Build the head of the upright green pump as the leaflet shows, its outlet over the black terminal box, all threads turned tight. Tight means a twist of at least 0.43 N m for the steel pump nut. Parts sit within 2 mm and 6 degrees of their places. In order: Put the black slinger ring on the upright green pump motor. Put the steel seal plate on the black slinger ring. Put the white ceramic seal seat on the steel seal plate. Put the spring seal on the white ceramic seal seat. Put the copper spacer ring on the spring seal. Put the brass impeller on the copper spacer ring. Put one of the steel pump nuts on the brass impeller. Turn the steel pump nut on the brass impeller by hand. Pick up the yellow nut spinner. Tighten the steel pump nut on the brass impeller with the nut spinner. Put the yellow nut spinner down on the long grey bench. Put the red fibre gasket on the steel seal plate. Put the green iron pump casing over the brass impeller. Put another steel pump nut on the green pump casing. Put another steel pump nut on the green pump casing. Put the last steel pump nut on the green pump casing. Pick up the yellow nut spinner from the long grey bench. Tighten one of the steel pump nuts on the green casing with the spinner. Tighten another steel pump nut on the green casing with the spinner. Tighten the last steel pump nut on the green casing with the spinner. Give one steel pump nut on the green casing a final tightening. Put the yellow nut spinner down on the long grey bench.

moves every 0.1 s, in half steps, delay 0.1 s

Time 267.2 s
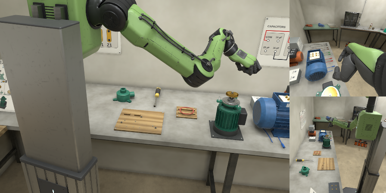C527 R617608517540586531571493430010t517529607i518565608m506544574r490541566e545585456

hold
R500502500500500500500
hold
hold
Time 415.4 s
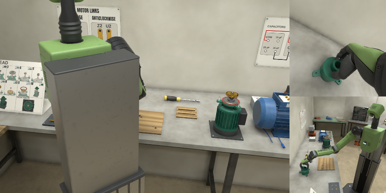C527 R465679612500600500535500594041t516518624i524574626m506575625r490540566e487637521

Rt499504500i500494500m500495500
Rt500504500i500499500m500495500
Rt500501500i500498500m500499500
Rt501516496i499491497m500493497r500500498
Rt503531490i498483495m499485494r500500497
Rt504541483i497478492m499480491r500500497
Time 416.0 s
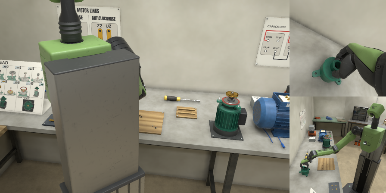C527 R465679612500600500535500594034t515521624i524570626m506571626r490540566e487637521

Ri497479493m499481492r500500497
Ri497477493m500480492r500500497
Rr500500497
Rr500500497
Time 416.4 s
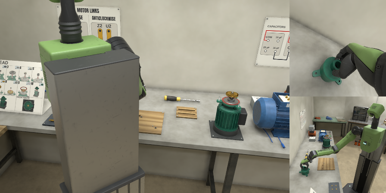C527 R465679612500600500535500594031t515524624i524569625m505570625r490540562e487637521

hold
Rt504540483r500501497
R500494500
R500486500500502500500
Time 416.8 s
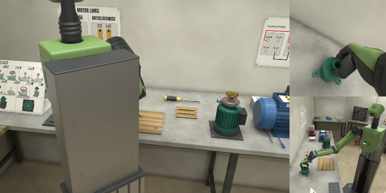C527 R465679612500600500535500594031t515523624i524569626m506570625r490541558e487637521

R500474500r500501499
R497460501502504501500
R496446500502506501500
R496434499500506500500t506540483m499479491r500501499
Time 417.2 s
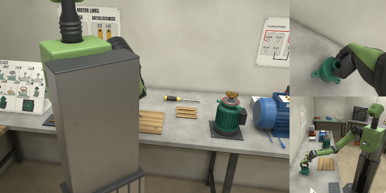C527 R465677612500600500536500593031t514524624i525569626m507570626r490542557e487637521

R499442497500504500500
hold
R499488497
R499490497
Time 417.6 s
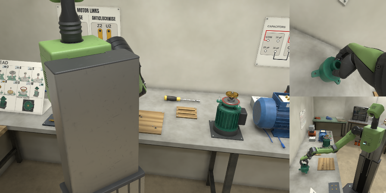C527 R465668612500600500540500592031t515523624i525569626m506570626r490543556e487635524

R499488497502500501500
hold
hold
R494466498500500500500
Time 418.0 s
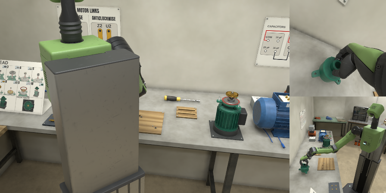C527 R465668612500600500540500592031t515523624i525569626m506570626r490543556e487635523

R487442501
R461426507497492501500
R439426509496482500500
R425422512497474501500
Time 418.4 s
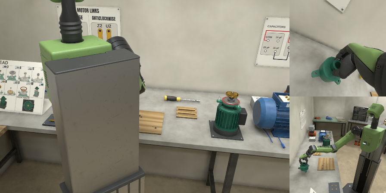C527 R461660613500600499538501592031t515523624i525569626m506570626r490543556e484632526

R422420513498472499500
R424418509498470499500
R428416504500470500500
R428412503503472499500
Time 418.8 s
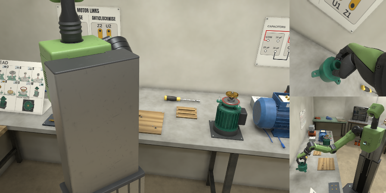C527 R446646616500600496519504598031t515523624i525569626m506570626r490543556e472626533

R431410501503472499500
R432406498503470499500
R436406495503470497500
R439404492505470498500
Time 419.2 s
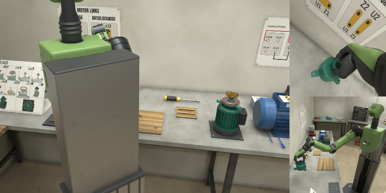C527 R431629617502600497498503600031t515523624i525569626m506570626r490543556e461618537

R440404490505470498500
R447410488506472496500
R458422486506478496500
R476450489505486498500
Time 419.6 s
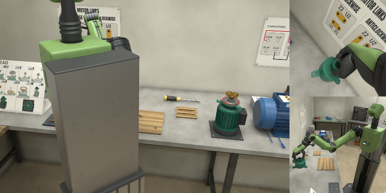C527 R419612616504600501477500597031t515523624i525569626m506570626r490543556e452608540

hold
R501490496500500500500
hold
hold
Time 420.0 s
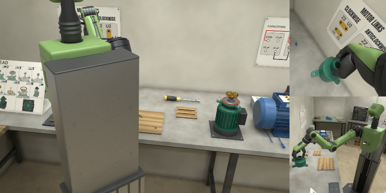C527 R416607615505600503471499596031t515523624i525569626m506570626r490543556e449605541

hold
hold
R502490494
R503488493
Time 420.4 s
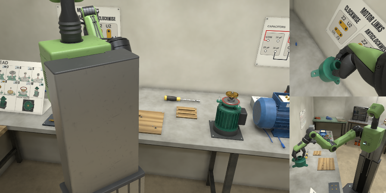C527 R416607615505600503471499596031t515523624i525569626m506570626r490543556e449605541

hold
Rt506540483i496477492
hold
hold
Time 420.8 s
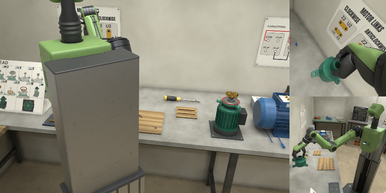C527 R416607614505600503471499596031t515523624i525569626m506570626r490543556e449605541

hold
B500500496
B500500488
B500500478
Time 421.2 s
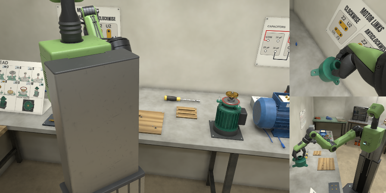C527 R416607614505600503472499596031t517523624i524569626m506569626r490543556e449605541

R506490496 B500500470
B500500462
R506490496 B500500455
B500500448
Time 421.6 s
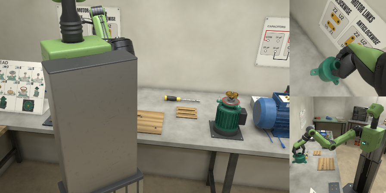C527 R432607616505600502479499598031t517523624i524569626m506569626r490543556e458605540

B500500441
Rt503540483 B500500435
R504490495 B500500430
B500500426
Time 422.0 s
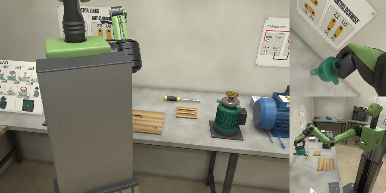C527 R463607617506600501496499600031t517523624i524569626m506569626r490543556e477605537

B500500421
B500500417
B500500415
B500500414
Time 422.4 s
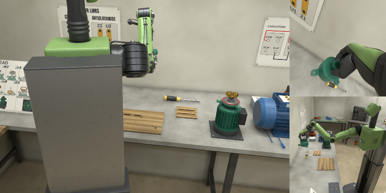C527 R506607609506600500519499598031t517523624i524569626m506569626r490543556e501605528

R500488494t502540483 B500500413
B500500414
B500500414
B500500416
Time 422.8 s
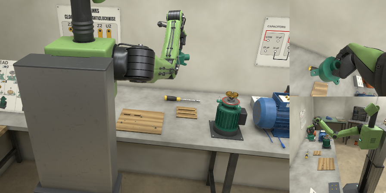C527 R549607589506600498543499590031t515523624i524569626m506569626r490543556e525605512

B500500419
R498490495 B500500422
B500500427
R497490497501500498500 B500500432
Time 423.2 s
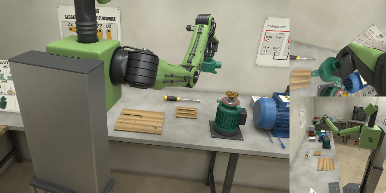C527 R584607560505600497563499578031t515523624i524569626m506570626r490543556e542605492

B500500438
R495490496 B500500444
B500500451
B500500458
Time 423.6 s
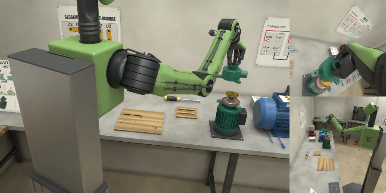C527 R607607533505600497576499565031t515523624i524569626m506570626r490543556e553605473

R496490499 B500500466
B500500474
R496490500 B500500483
R493490502 B500500491
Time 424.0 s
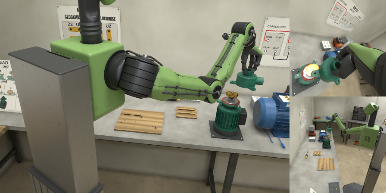C527 R617607516504600496582499557031t515523624i524569626m506570626r490543556e557605462

hold
hold
R497490497
hold
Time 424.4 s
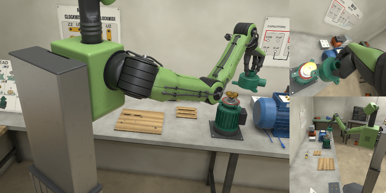C527 R618607514504600496583499556031t515523624i524569626m506570626r490543556e557605461

hold
hold
R492510505501498498500
R489532513
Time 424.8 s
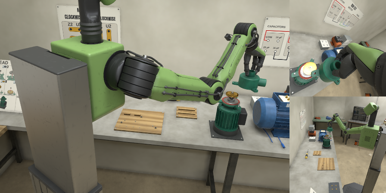C527 R618607514504600496583499556031t515523624i524569626m506570626r490543556e557605461

R490546509
R495538502
R497520497
hold
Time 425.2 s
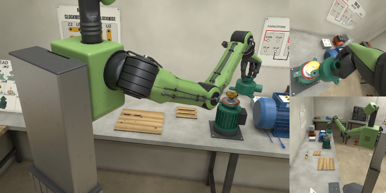C527 R617616516504600496582498557031t515523624i524569626m506570626r490543556e555611459

hold
hold
R497490497
hold
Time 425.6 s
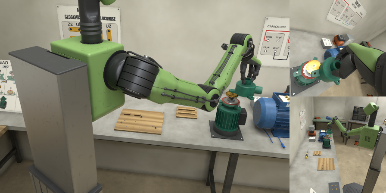C527 R616617516505600497583498556031t515523624i524569626m506570626r490543556e554612459

hold
R500490496
hold
hold
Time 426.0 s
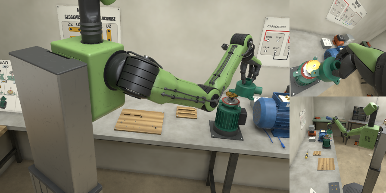C527 R617618516505600496583498556031t515523624i524569626m506570626r490543556e555612459

hold
R482490514500494500500
R467492530500488500500
R458492542503486499500
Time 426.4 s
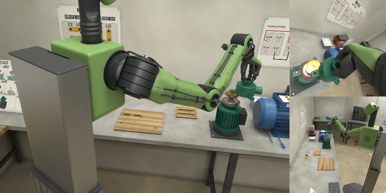C527 R616618516505600496582498557031t515523624i524568626m506570626r490543556e554612460

R460494543503486499500
R467492535501488498500
R475494525500490500500
R485500511
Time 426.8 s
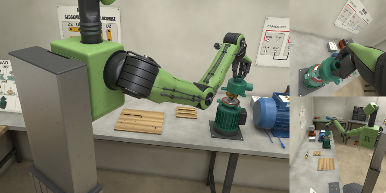C527 R609618525505600498576498565031t515523624i524569626m506570626r490543556e550613464

R490510503
R496516499501500498500
R498514499
R497514497
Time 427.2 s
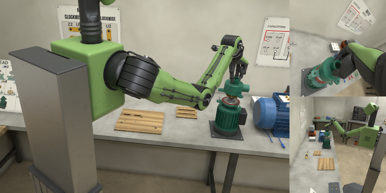C527 R607622527505600498574498567031t515523624i524568626m506570626r490543556e548615465

R497512497
R497506497
R497502497
R497500497
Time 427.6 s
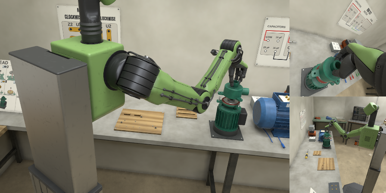C527 R607627527505600498574497567031t515523624i524568626m506570626r490543556e547617463

R497496497
hold
hold
hold
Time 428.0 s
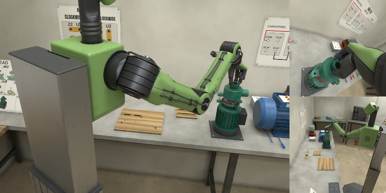C527 R607628527505600498574498567031t515523624i524568626m506570626r490543556e547618463

hold
hold
R498488499
hold
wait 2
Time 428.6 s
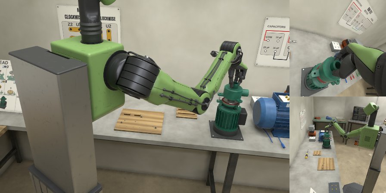C527 R607628527505600498574497567031t515523624i524569626m506570626r490543556e547618463

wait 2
R497492497
hold
R497494497
hold
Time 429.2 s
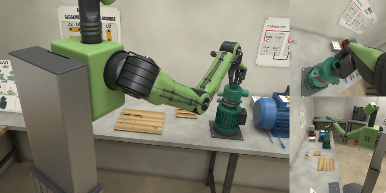C527 R607628527505600498574498567031t515523624i524569626m506570626r490543556e547618463

R497494497
R497496497
R497498497
R496498499t505540484m499479490
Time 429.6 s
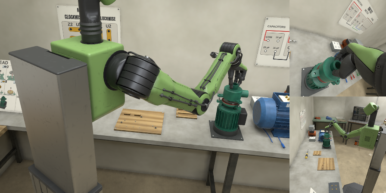C527 R607629527505600498574497567031t515523624i524568626m506570626r490543556e547618463

R496498499
R496500499
R497500497
R497500497
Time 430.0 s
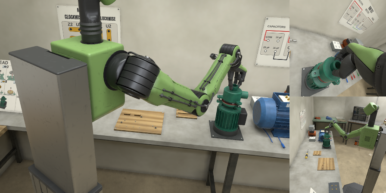C527 R607631527505600498574497567031t515523624i524569626m505569625r490543556e547619462

R497498497
R497498497
R497496497
R499496497500502500500
